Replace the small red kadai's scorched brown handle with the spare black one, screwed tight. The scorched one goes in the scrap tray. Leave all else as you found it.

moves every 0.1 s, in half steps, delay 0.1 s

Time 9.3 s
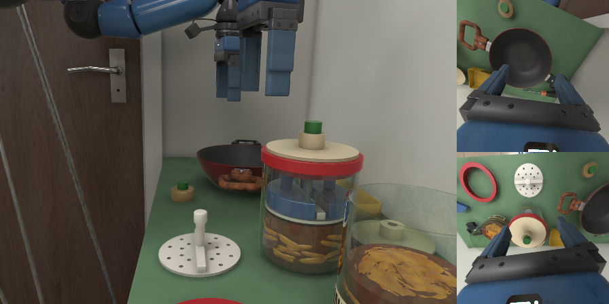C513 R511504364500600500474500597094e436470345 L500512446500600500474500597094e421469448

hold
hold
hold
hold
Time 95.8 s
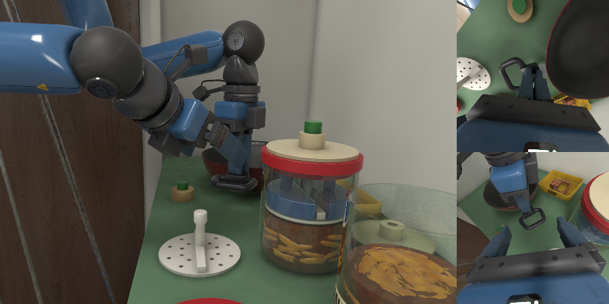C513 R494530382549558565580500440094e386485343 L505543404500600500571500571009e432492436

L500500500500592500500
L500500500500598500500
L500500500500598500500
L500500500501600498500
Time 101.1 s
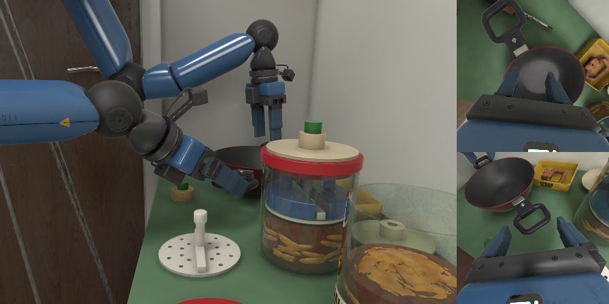C513 R499544392563557552563500423094e393502321 L524535451512599503554496416054e442505449

R525518520500502500480 L500500500488408499500
R514512511 L500500500488402496500
R505504504 L498500499488400496500
L498500499487400497500
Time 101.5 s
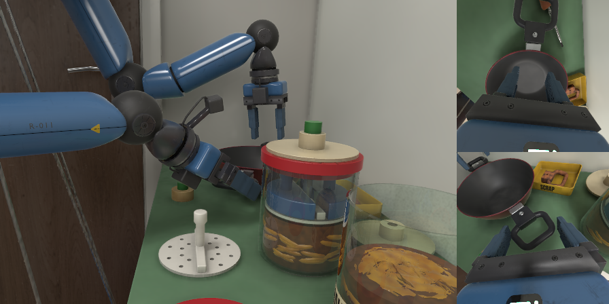C513 R504547396564557551562500422094e400505323 L524535452512599503594489467054e442505449

L500498500488400499500
L500500500488400499500
L500500500488400496500
L500500500488400496500
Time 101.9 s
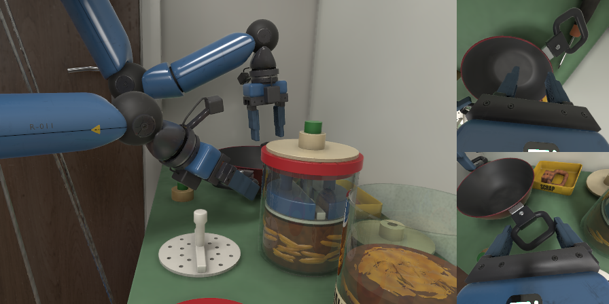C513 R504547396564557551562500422083e400506323 L524535451512599503590488542054e442505448

L500500500487400497500
L500500500487400497500
L500498500488400499500
L500498500488400499500
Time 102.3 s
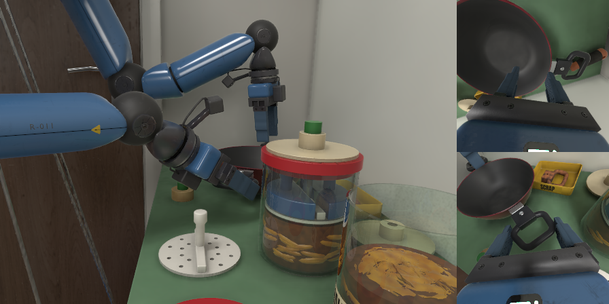C513 R504547396564557551562500422083e400506323 L524535451512599503526494596054e442505448

L500500500488402496500
L500500500490416497500
L498500499491436498500
L500500500496466499500
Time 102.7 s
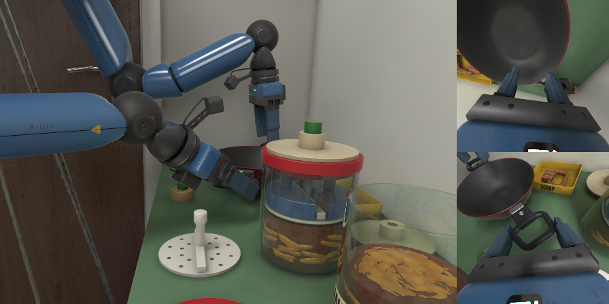C513 R504547396564557551562500422083e400505323 L524535451512599503465501594054e442505449

hold
L500498500500498500500
hold
hold
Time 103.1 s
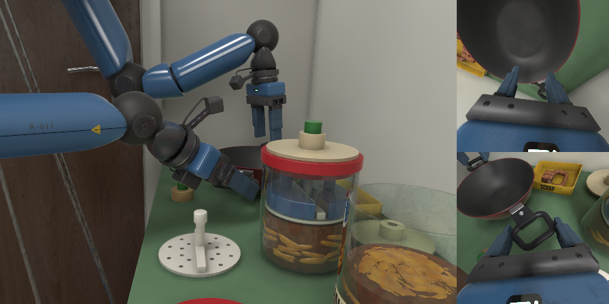C513 R504547396564557551562500422083e400505323 L524535451512599503451503587054e442505449

R500498500500498500500 L502500507500494500500
R502498501500494500500 L506502515500486500500
R502500501500488500500 L509502525499478502500
R503500502500486500500 L511502531499472502500
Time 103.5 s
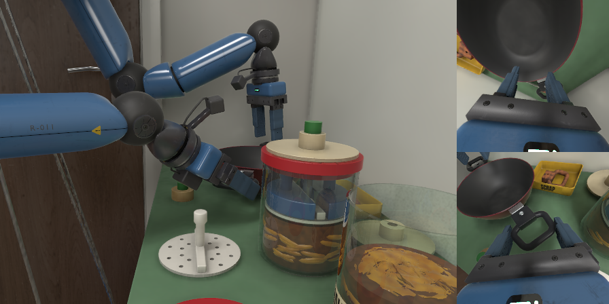C513 R504547396562557553565500424083e399506325 L525535453511599504444503583054e444504449

R504500501500486500500 L514502534499468502500
R506500499500484500500 L516502535497466500500
R506500499498484499500 L515502537497466500500
R506500502500486500500 L513502535499466502500
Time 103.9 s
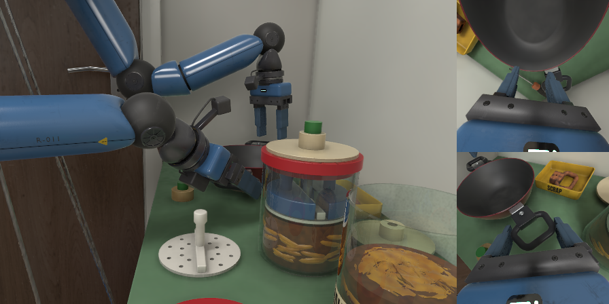C513 R505547397555557561574500433083e399507330 L528536460509599504428504569054e447503451

R504500501500488500500 L516500535499466502500
R502500501498490499500 L514502534498466503500
R502498501 L515502537499466502500
R500498500500496500500 L513502535499466502500
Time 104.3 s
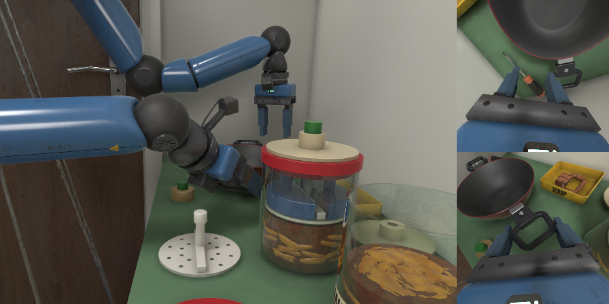C513 R506547397549557566580500440083e402508334 L531537469506600505411503545054e452499455

L514500534499464502500
L516500535497466500500
L516502535497466500500
L513502535499466502500
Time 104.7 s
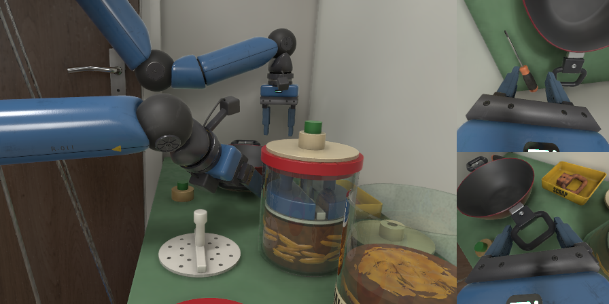C513 R506547397548557566581500441083e402508334 L534537476504600504403503523054e456497458

L514502534499466502500
R500500500 L514504534499466502500
L511514531499468502500
L510526530499472502500
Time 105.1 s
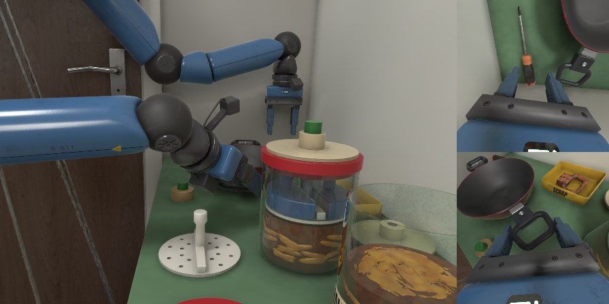C513 R506547397548557567581500441083e402508334 L538538485501600504400501493054e461492463

L506538528497474500500
L504542524497476500500
L501538518500482500500
L502528514500486500500
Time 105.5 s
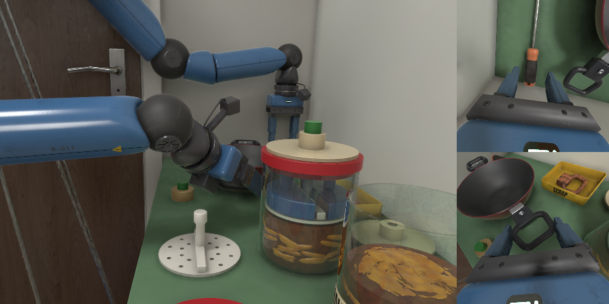C513 R506547397548557567581500441083e402508334 L539546490499600502403500475054e463489466

L499514507
L499504502
hold
hold
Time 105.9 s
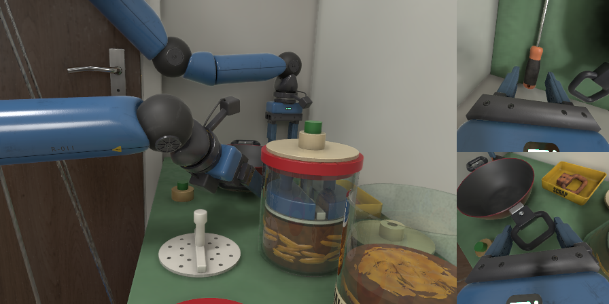C513 R506547397548557567581500441083e402508334 L539550492499600502405500469054e464489467

hold
L498510506
L496522512
L496532512
L497538508498502499500
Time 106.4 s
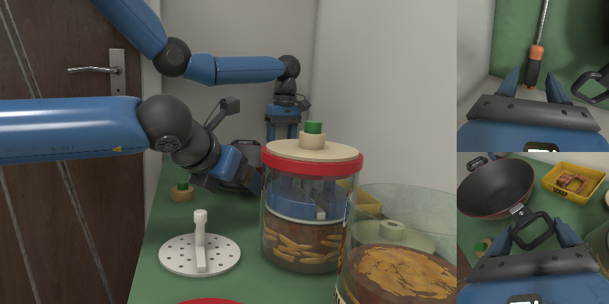C513 R506547397548557567581500441083e402508334 L539553493499600502405500470054e464488468

L498534503
L499526502
L500512500
hold
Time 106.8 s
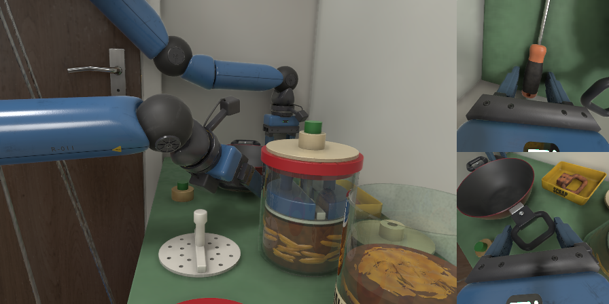C513 R506547397548557567581500441083e402508334 L538560494499600501404500470054e464488468

L500500500
L498500499500500500460
L500500500500500500460
L500500500500500500460
hold
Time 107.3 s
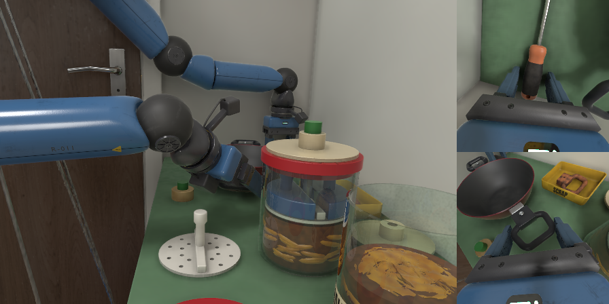C513 R506547397548557567581500441083e402508334 L538560494499600501404500470047e464488468

L500498500500500500460
hold
hold
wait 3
L501478496
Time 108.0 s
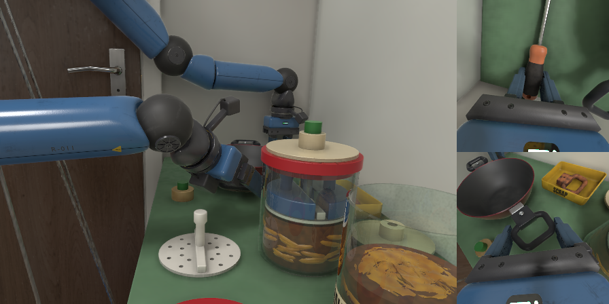C513 R506547397548557567581500441083e402508334 L538560494499600501404500470033e464488468

L501456488501500498500
L499434479505504496500
L495418471511510493500
L489418461517518488500
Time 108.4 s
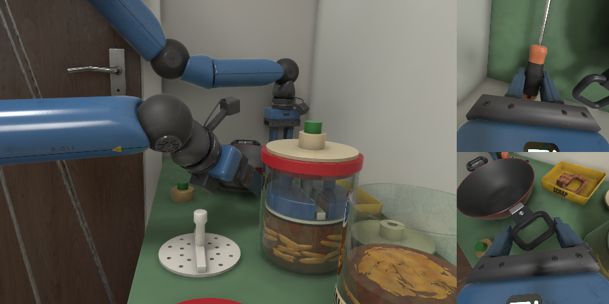C513 R506547397548557567581500441083e402508334 L539552492501600503404502472033e462491466

L485426458521522486500
L483430457524524486500
L483432457524524486500
L484432455522524484500
